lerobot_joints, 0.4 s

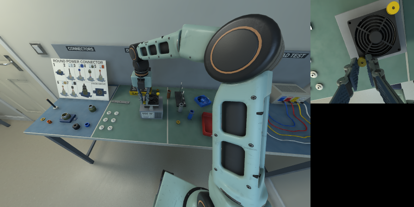R joints -23 32 38 85 -19 70 -137, 381 399 149, -1 0 -100, 33 -94 0, 18. Torso joints 302. Camera -6 166 589, 64 27 -72, 38 -92 0
{"j1.pos": -22.6, "j2.pos": 31.7, "j3.pos": 37.5, "j4.pos": 85.1, "j5.pos": -19.4, "j6.pos": 70.1, "j7.pos": -136.7, "grip.pos": 13, "t1.pos": 301.8}

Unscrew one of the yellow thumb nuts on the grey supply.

{"j1.pos": -20.6, "j2.pos": 32.6, "j3.pos": 40.9, "j4.pos": 85.2, "j5.pos": -21.5, "j6.pos": 70.6, "j7.pos": -150.6, "grip.pos": 6, "t1.pos": 301.9}
